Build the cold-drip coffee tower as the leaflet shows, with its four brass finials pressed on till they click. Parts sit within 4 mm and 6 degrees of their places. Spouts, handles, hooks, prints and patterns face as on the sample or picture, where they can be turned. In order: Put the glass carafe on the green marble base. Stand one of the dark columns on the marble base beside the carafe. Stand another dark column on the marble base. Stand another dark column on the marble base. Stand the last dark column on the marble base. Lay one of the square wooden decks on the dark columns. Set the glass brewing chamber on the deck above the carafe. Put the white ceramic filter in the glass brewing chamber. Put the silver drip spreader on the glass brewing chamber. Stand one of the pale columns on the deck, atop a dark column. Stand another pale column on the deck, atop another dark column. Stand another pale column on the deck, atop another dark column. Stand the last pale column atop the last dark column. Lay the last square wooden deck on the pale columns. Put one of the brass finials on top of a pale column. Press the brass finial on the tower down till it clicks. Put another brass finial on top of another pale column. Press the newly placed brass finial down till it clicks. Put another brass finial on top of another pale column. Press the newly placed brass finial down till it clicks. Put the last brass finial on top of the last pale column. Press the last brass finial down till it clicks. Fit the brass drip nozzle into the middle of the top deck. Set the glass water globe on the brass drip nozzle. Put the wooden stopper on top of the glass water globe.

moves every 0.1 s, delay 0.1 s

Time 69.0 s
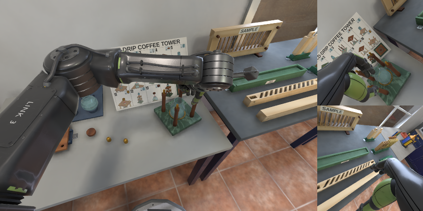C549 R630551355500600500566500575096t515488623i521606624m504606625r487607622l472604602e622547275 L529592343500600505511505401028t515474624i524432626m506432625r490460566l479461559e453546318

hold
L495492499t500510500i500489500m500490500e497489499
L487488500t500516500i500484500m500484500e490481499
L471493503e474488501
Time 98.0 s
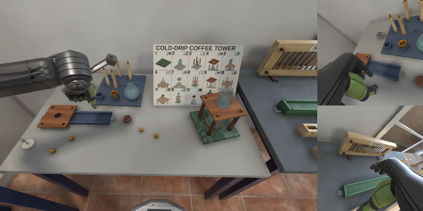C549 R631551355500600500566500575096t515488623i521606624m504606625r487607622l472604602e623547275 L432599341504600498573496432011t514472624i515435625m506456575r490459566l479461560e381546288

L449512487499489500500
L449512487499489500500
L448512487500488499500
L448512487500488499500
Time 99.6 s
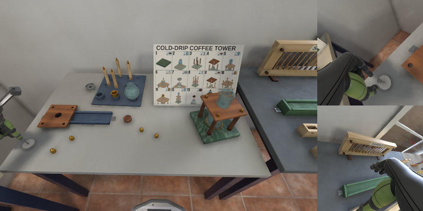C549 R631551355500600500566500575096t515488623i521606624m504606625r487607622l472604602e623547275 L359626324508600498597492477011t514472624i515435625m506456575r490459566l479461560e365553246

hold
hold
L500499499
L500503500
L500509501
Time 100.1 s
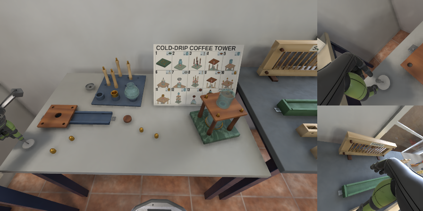C549 R631551355500600500566500575096t515488623i521606624m504606625r487607622l472604602e623547275 L359627324507600498597492477011t514472624i515435625m506456575r490459566l479461560e365553247

L500512502
L500512501
L500509500
hold
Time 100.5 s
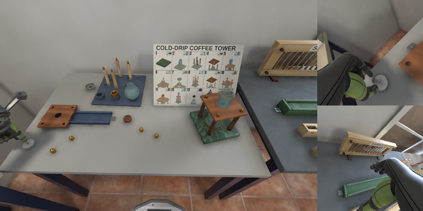C549 R631551355500600500566500575096t515488623i521606624m504606625r487607622l472604602e623547275 L359632324507600498597492477011t514472624i515435625m506456575r490459566l479461560e365554249

hold
hold
hold
L501499499
hold
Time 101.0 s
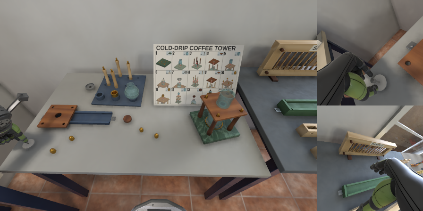C549 R631551355500600500566500575096t515488623i521606624m504606625r487607622l472604602e623547275 L359633325507600498597492477011t514472624i515435625m506456575r490459566l479461560e365554249

L501499500
hold
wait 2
Lt500494500i500505500
hold
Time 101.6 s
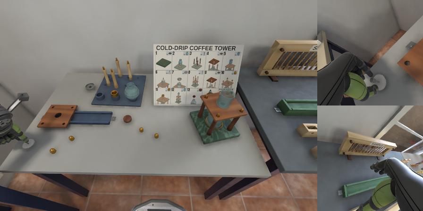C549 R631551355500600500566500575096t515488623i521606624m504606625r487607622l472604602e623547275 L360633325507600498597492477011t514472624i515435625m506456575r490459566l479461560e365554249

Lt501494500i501505500
Li500503500
Lt501495499i501505499m500500499r500500499l500500499
Lt500493498i501507498m500500497r500500497l501500497
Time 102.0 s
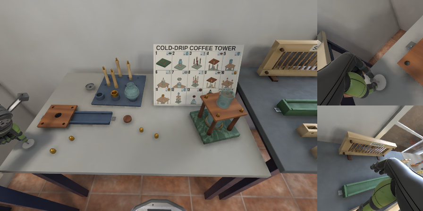C549 R631551355500600500566500575096t515488623i521606624m504606625r487607622l472604602e623547275 L360633325507600498597492477003t515466625i516440626m506456575r490459566l479461560e365554249

L500495499
L500488499t500493498i501508498m500500497r500500497l501500497
L500479499m500500497r500500497l500500497
L501471499t501493498m500500497r500500497
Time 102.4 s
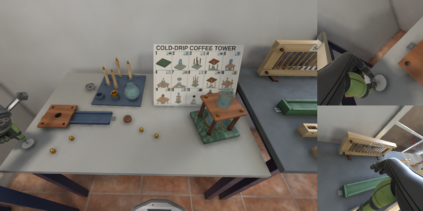C549 R631551355500600500566500575096t515488623i521606624m504606625r487607622l472604602e623547275 L360630325507600498597492477001t515465624i516442626m506456571r490460563l479461556e365553247

L501470499m500500497r500500497l500500498
L500475499
L500484500m500500497r500499498l500499498
L500493500
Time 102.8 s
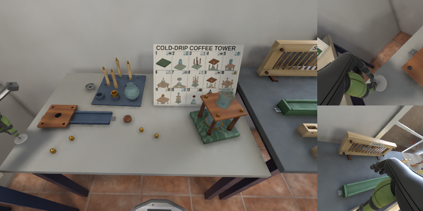C549 R631551355500600500566500575096t515488623i521606624m504606625r487607622l472604602e623547275 L360619325507600498597493477001t515465624i516442626m506456568r490460560l479461554e365552245

hold
L500499499m500499498r499499499l500499499
hold
B502500496
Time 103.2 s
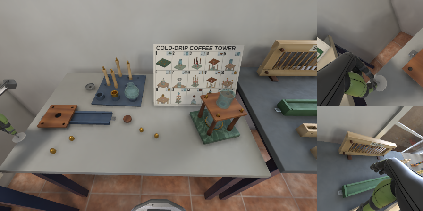C549 R631551355500600500566500575096t515488623i521606624m504606625r487607622l472604602e623547275 L360618325507600498597492477001t515465624i516442626m506455565r490458558l478459552e365552245

B508501483
B517502465
B525502449
B530502440
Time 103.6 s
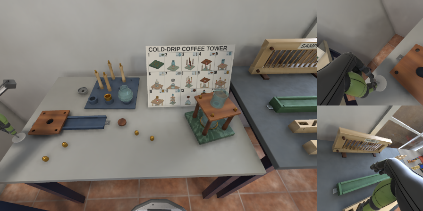C549 R631550356500600500566499575096t515488623i521606624m504606625r487607622l472604602e623547276 L360618325507600499597492477001t515465624i516442626m506455564r490458558l478459552e365552246

B532502436
B531502438
B527501446
B520501459
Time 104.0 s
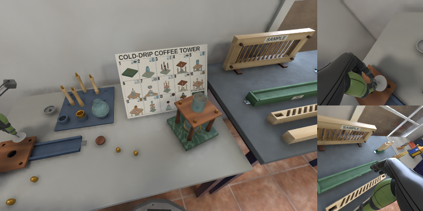C549 R631551355500600500566500575096t515488623i521606624m504606625r487607622l472604602e622547275 L360618324507600498597492477001t515465624i516442626m506455564r490458558l478459552e365552240

B511501476
hold
hold
hold
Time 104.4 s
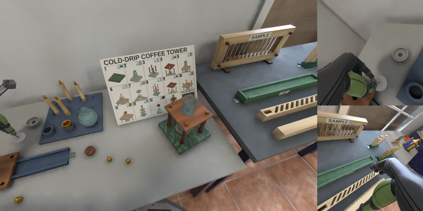C549 R631551355500600500566500575096t515488623i521606624m504606625r487607622l472604602e623547274 L360618324507600498597492477001t515465624i516442626m506455564r490458558l478459552e365552244

hold
hold
hold
hold
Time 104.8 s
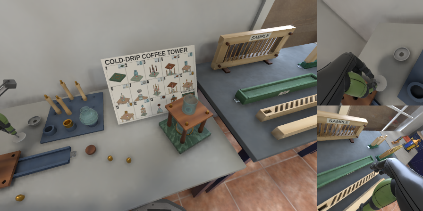C549 R631551355500600500566500575096t515488623i521606624m504606625r487607622l472604602e623547275 L360618325507600498597492477001t515465624i516442626m506455564r490458558l478459552e365552245

hold
L502490499
L505481501
L517474504500502500500
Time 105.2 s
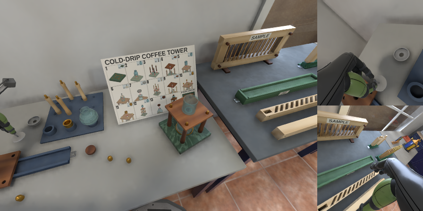C549 R631551355500600500566500575096t515488623i521606624m504606625r487607622l472604602e623547275 L361614325507600498597492477001t515465624i516442626m506455564r490458558l478459552e365552245

L531472508500504500500
L542476512500507500500
L548483514500509500500
L551487514500511500500
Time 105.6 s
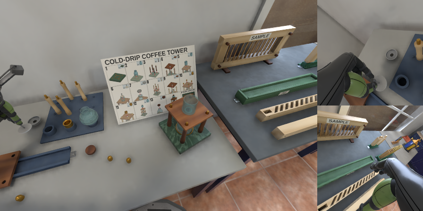C549 R631551355500600500566500575096t515488623i521606624m504606625r487607622l472604602e623547275 L377605330507600498595493468001t515465624i516442626m506455564r490458558l478459552e365552252

L552488514500512500500
L552488514500512500500
Re500500499 L551488514500513500500e510495534
L551488514500513499500
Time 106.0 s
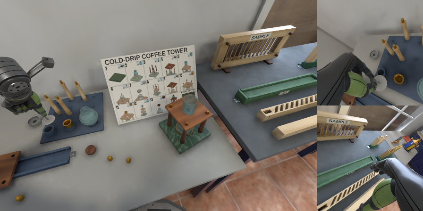C549 R631551355500600500566500575096t515488623i521606624m504606625r487607622l472604602e623547275 L399600336506600496587493451001t515465624i516442626m506455564r490458558l478459552e369551265

L551488513500513499500
L552488511500513500500
L552488511500513500500
L552487510500513500500e522492535
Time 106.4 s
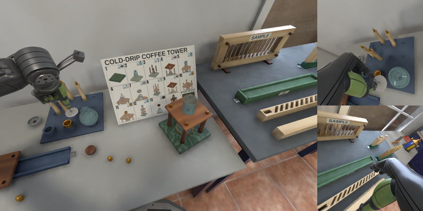C549 R631551355500600500566500575096t515488623i521606624m504606625r487607622l472604602e623547275 L421595341505600495576493436001t515465624i516442626m506455564r490458558l478459552e376550281

L552488508500513499500
L552488506500513499500
L552488505500513500500
L552488505500513500500
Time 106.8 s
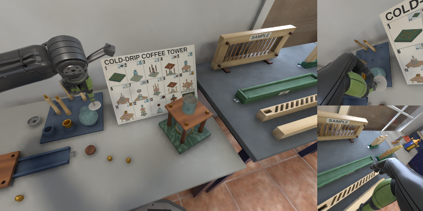C549 R631551355500600500566500575096t515488623i521606624m504606625r487607622l472604602e623547275 L444590344504600494562493422001t515465624i516442626m506455564r490458558l478459552e388546295

L553488504500513499500e533484527
L553488502500512499500e534479524
L552487500501512500500e536482522
L552488498500513500500e536489520
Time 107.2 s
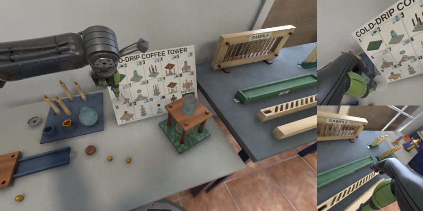C549 R631551355500600500566500575096t515488623i521606624m504606625r487607622l472604602e623547274 L467586346503600493547493412001t515465624i516442626m506455564r490458558l478459552e403540306

L552488498500513499500e538491518
L552488497500513499500
L552488496500513499500
L552488496500513500500
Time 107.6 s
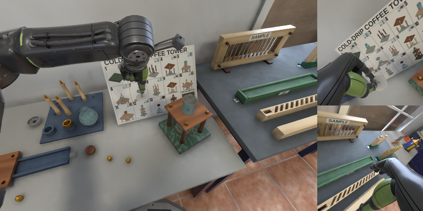C549 R631551355500600500566500575096t515488623i521606624m504606625r487607622l472604602e623547274 L490581344502600492529492405001t515465624i516442626m506455564r490458558l478459552e419536313

L552488496501513500500
L552488495501511499500e543491506
L551488495500509499500e544491503
L550490495500507499500e545493501
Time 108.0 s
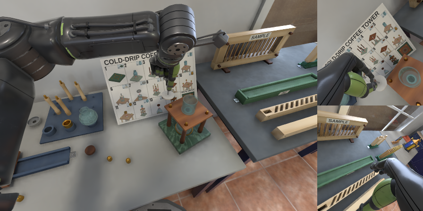C549 R631551355500600500566500575096t515488623i521606624m504606625r487607622l472604602e622547274 L513576343500600492513492401001t515465624i516442626m506455564r490458558l478459552e438532316

L546493496501505499500
L531501497
L516509498500501500500
L505508499
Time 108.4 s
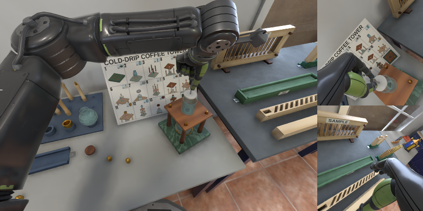C549 R631551355500600500566500575096t515488623i521606624m504606625r487607622l472604602e622547275 L527577342500600492508492401001t515465624i516442626m506455564r490458558l478459552e451533316

L500503499
L498500499501500499500
hold
hold
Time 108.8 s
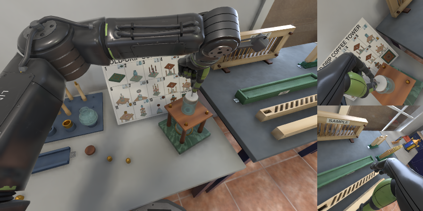C549 R631551355500600500566500575096t515488623i521606624m504606625r487607622l472604602e622547275 L528578342501600493508493401001t515465624i516442626m506455564r490458558l478459552e451533316

hold
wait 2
L497499499
hold
hold
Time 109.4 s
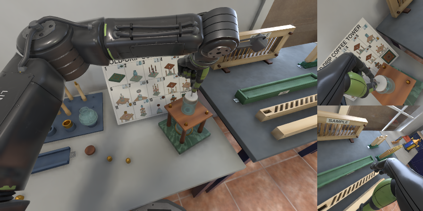C549 R631551355500600500566500575096t515488623i521606624m504606625r487607622l472604602e622547274 L527578342501600493508493401001t515465624i516442626m506455564r490458558l478459552e451534316

hold
L499500497502500500500
L499502495504500500500
L498503496504500500500
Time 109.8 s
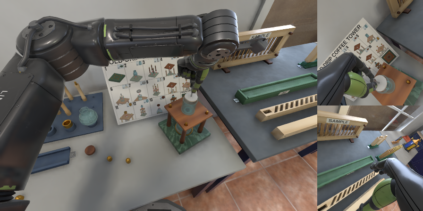C549 R631551355500600500566500575096t515488623i521606624m504606625r487607622l472604602e622547274 L527579341501600495508495400001t515465624i516442626m506455564r490458558l478459552e451534316

L498503497503500500500
L498506499
L499510499
L499512499
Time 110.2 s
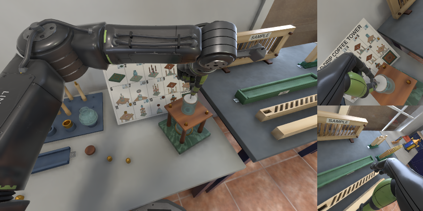C549 R631551355500600500566500575096t515488623i521606624m504606625r487607622l472604602e622547275 L527582341501600498508498400001t515465624i516442626m506455564r490458558l478459552e450535316

L499512498
L499513499
L499512499
L499512499
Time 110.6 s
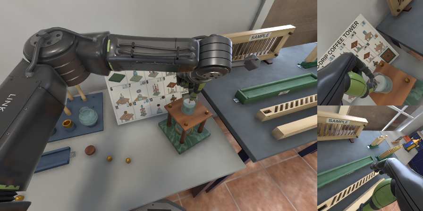C549 R631551355500600500566500575096t515488623i521606624m504606625r487607622l472604602e622547275 L527588341501600498508498400001t515465624i516442626m506455564r490458558l478459552e450538317

L499512499
L499512499e502503500
L499511499
L499506499
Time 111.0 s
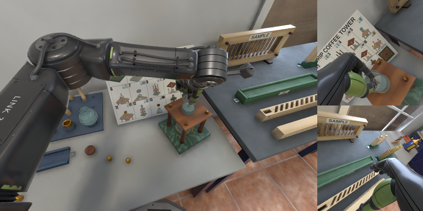C549 R631551355500600500566500575096t515488623i521606624m504606625r487607622l472604602e622546275 L527593341501600498508498400001t515464624i516442626m506455564r490458558l478459552e450540317

hold
hold
hold
L498500499t500497499i501504499
L498499499t500499500i500499500
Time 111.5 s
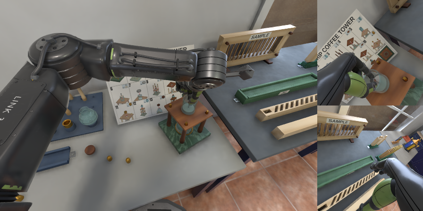C549 R631551355500600500566500575096t515488623i521606624m504606625r487607622l472604602e622546275 L527593341501600498508498400001t515464624i516442626m506455564r490458558l478459552e450540317

Lt500502500i500498500
L499498500t500504500i499496500
L499491500
L499484499
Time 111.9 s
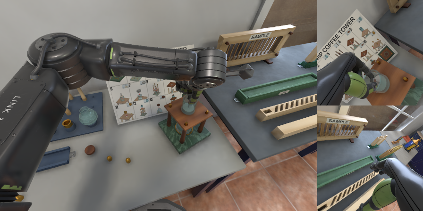C549 R631551355500600500566500575096t515488623i521606624m504606625r487607622l472604602e622546275 L527592341501600498508498400005t515467624i515440626m506455564r490458558l478459552e450539317

L499479499i500497500m500500501r500500501l500500501
L499480499i500499500m500500502r500500502l500501504
L499487499m500503505l500501503
Lm500501504r501503504l500500503
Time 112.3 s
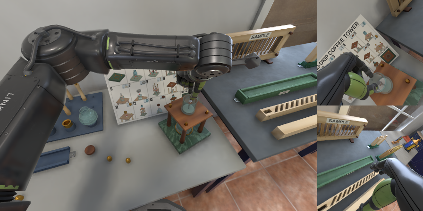C549 R631551355500600500566500575096t515488623i521606624m504606625r487607622l472604602e622546275 L527585341501600498508498400007t515468624i515437626m507456567r490458560l478460555e450536317

Lr501502504l500500503
L499499499m500500502l501500502
Lm500500505r500499503l501501502
Lt500505501i500494501m499500508
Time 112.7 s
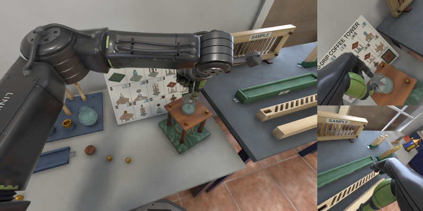C549 R631551355500600500566500575096t515488623i521606624m504606625r487607622l472604602e622546275 L527584341501600498508498400007t515468624i515437626m507457571r491460564l478460558e450536316

Lt499518502i501480502m499495525
Lt500532501i503468500m498472544l500500501
Lt500536498i506468498m498449544
Lt501526497i506478497m500451526r500500501
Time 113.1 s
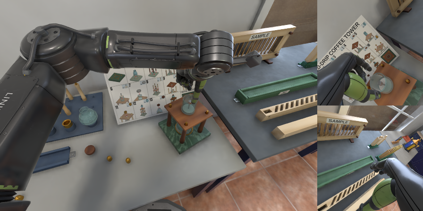C549 R631551355500600500566500575096t515488623i521606624m504606625r487607622l472604602e622546275 L527584341501600498508498400066t515499626i518405627m503431619r490460565l478461559e450536317

Li505489498m503467506
Lm502482500
hold
hold
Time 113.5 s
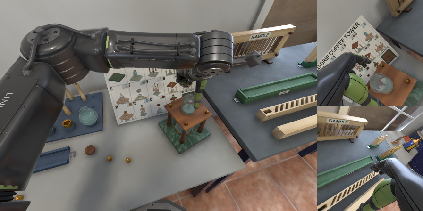C549 R631551355500600500566500575096t515488623i521606624m504606625r487607622l472604602e622546275 L527584341501600498508498400096t515512623i523395624m506394626r490460566l478461559e450536317

Lm500499500
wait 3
L498498499t499498501i500501501m500501500
L493492499t499484501i500515501m500512500
L486487500i500514501
L470491501t501488501i500511500m500511500
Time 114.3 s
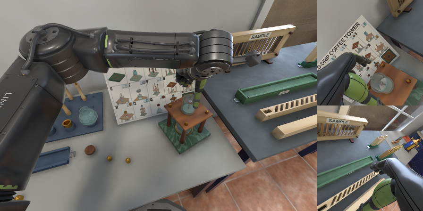C549 R631551355500600500566500575096t515488623i521606624m504606625r487607622l472604602e622546275 L525583341501600498508498400087t514504624i523405626m506401626r490460566l478461559e447535316

L454498502t501496500m500511499e458500500
L445503502i500504500m500504500e449502497
L443505502t500499498m500505500e447504493
L443507502i500503499e447507489
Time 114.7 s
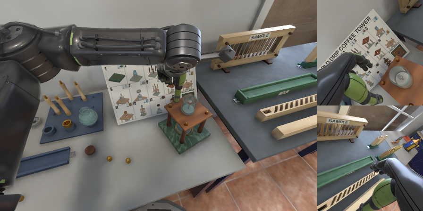C549 R631551355500600500566500575096t515488623i521606624m504606625r487607622l472604602e622547275 L506583342501600498508498400070t515496625i523412626m506411625r490460566l478461559e427536315

L444506502i501500500m500502500e447507485
L444506502t500493500i500503500m500503499r500500498l501500499e449508481
L443506503t500498500i500502500m500501500r499500500l501500500e449508476
L443506503t500495500i500504500m500503500r500500498l500500499e451508472
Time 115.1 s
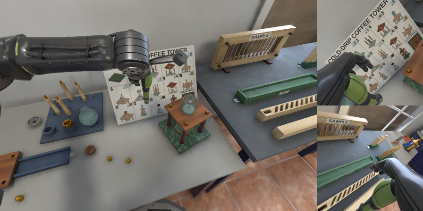C549 R631551355500600500566500575096t515488623i521606624m504606625r487607622l472604602e623547274 L482586344501600498508498400062t515491625i524415625m506415625r490460565l479461559e404539307

L443506503t500502500i500499500m500499500r500500501l500500501
L443506502
L443506502
L444506503501500500500
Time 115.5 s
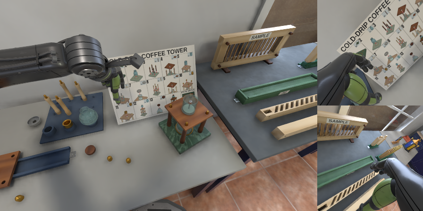C549 R631551355500600500566500575096t515488623i521606624m504606625r487607622l472604602e623547275 L458589346501600498508498400063t515492625i524415625m506414625r490460566l479461560e385544292

L444506503e467507458
L443506502
L443506503
L444507503
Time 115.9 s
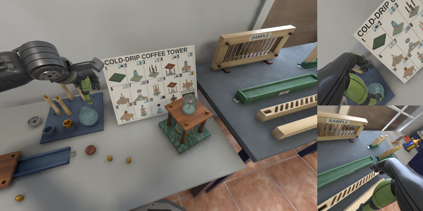C549 R631551355500600500566500575096t515488623i521606624m504606625r487607622l472604602e623547275 L434592347501600499507499400063t515492625i524414625m506414625r490460566l479461560e372548274

L444506503
L443506503
L443505503
L444506502
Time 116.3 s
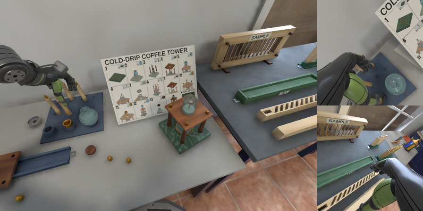C549 R631551355500600500566500575096t515488623i521606624m504606625r487607622l472604602e623547275 L410595349501600499508499400063t515492625i524414625m506414625r490460566l479461560e367550260

L444506503501500500500
L444506503
L444506503501500501500
L444508502
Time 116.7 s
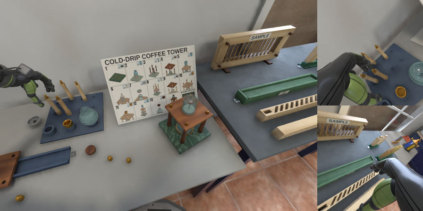C549 R631551355500600500566500575096t515488623i521606624m504606625r487607622l472604602e623547275 L386598351501600499508499400063t515492625i524414625m506414625r490460566l479461560e366551252

L445511502
L448518503
L453526503
L462537502
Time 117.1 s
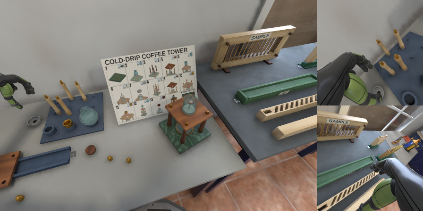C549 R631551355500600500566500575096t515488623i521606624m504606625r487607622l472604602e623547275 L363605352501600499508499400063t515492625i524414625m506414625r490460566l479461560e366552253

L471545501e502505511
L482549500501500501500e502505512
L490547500
L496537499
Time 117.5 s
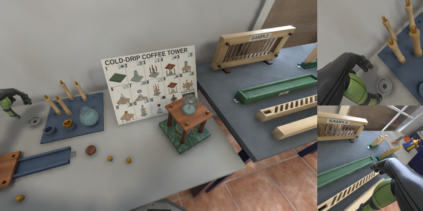C549 R631551355500600500566500575096t515488623i521606624m504606625r487607622l472604602e623547275 L352625353500600500507500400063t515492625i524414625m506414625r490460566l479461560e367555259

L499526499
L500512499
L501503499
hold
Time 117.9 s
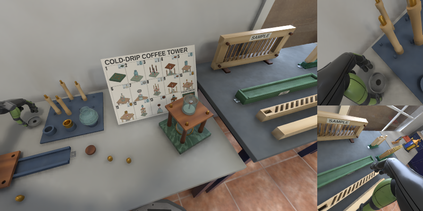C549 R631551355500600500566500575096t515488623i521606624m504606625r487607622l472604602e623547275 L351634353500600500507500400063t515492625i524414625m506414625r490460566l479461560e368557261

hold
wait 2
L502498500
hold
hold
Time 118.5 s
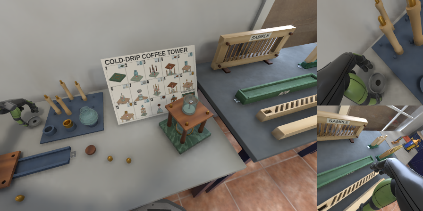C549 R631551355500600500566500575096t515488623i521606624m504606625r487607622l472604602e623547275 L351634353500600500507500400063t515492625i524414625m506414625r490460566l479461560e368557261

L501499499
hold
L500500499
L500505499
L501511498
L501514498
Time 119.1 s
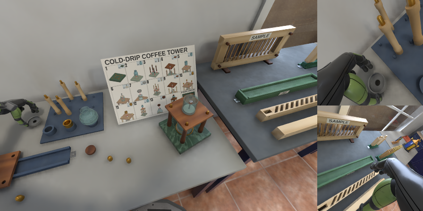C549 R631551355500600500566500575096t515488623i521606624m504606625r487607622l472604602e623547275 L352636353500600500507500400063t515492625i524414625m506414625r490460566l479461560e368558261

L500512499
L500506500
hold
L500499499
